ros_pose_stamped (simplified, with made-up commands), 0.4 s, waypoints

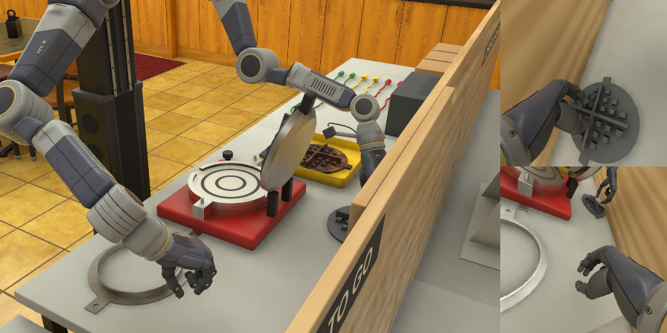R 422 -399 870, 0 0 -100, 50 87 0, 16, tips 15 31 124, 24 62 125, 6 62 125, -10 40 66, -22 39 60. L 629 52 859, 0 1 -100, -70 72 0, 30, tips 15 -24 124, 24 -69 126, 6 -69 126, -10 -40 67, -21 -39 60. Base. Camera 833 -947 1484, -41 78 -47, 88 48 3
right_pose: {position: {x: 0.4222, y: -0.3991, z: 0.8698}, orientation: {x: -0.259, y: -0.966, z: 0.000, w: 0.000}}
right_gripper: {position: 0.0162}
right_thumb: {thumb_x: 0.0147, thumb_y: 0.0311, thumb_z: 0.1240}
right_index: {index_x: 0.0238, index_y: 0.0624, index_z: 0.1249}
right_middle: {middle_x: 0.0062, middle_y: 0.0622, middle_z: 0.1254}
right_ring: {ring_x: -0.0102, ring_y: 0.0398, ring_z: 0.0663}
right_little: {little_x: -0.0216, little_y: 0.0386, little_z: 0.0598}
left_pose: {position: {x: 0.6286, y: 0.0517, z: 0.8591}, orientation: {x: -0.376, y: 0.927, z: 0.002, w: 0.002}}
left_gripper: {position: 0.0300}
left_thumb: {thumb_x: 0.0151, thumb_y: -0.0243, thumb_z: 0.1243}
left_index: {index_x: 0.0236, index_y: -0.0691, index_z: 0.1257}
left_middle: {middle_x: 0.0064, middle_y: -0.0695, middle_z: 0.1257}
left_ring: {ring_x: -0.0097, ring_y: -0.0400, ring_z: 0.0666}
left_little: {little_x: -0.0214, little_y: -0.0389, little_z: 0.0601}
base: {forward: 0.0000, left: 0.0000, turn_left: 0.000}

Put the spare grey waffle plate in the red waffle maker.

right_pose: {position: {x: 0.4220, y: -0.3987, z: 0.8701}, orientation: {x: -0.259, y: -0.966, z: 0.000, w: 0.000}}
right_gripper: {position: 0.0160}
right_thumb: {thumb_x: 0.0147, thumb_y: 0.0307, thumb_z: 0.1241}
right_index: {index_x: 0.0240, index_y: 0.0624, index_z: 0.1249}
right_middle: {middle_x: 0.0061, middle_y: 0.0623, middle_z: 0.1253}
right_ring: {ring_x: -0.0102, ring_y: 0.0398, ring_z: 0.0662}
right_little: {little_x: -0.0214, little_y: 0.0386, little_z: 0.0599}
left_pose: {position: {x: 0.6284, y: 0.0503, z: 0.8305}, orientation: {x: -0.376, y: 0.927, z: 0.001, w: 0.003}}
left_gripper: {position: 0.0305}
left_thumb: {thumb_x: 0.0147, thumb_y: -0.0238, thumb_z: 0.1245}
left_index: {index_x: 0.0236, index_y: -0.0690, index_z: 0.1258}
left_middle: {middle_x: 0.0064, middle_y: -0.0701, middle_z: 0.1257}
left_ring: {ring_x: -0.0098, ring_y: -0.0400, ring_z: 0.0667}
left_little: {little_x: -0.0212, little_y: -0.0389, little_z: 0.0602}
base: {forward: -0.0001, left: 0.0000, turn_left: 0.000}
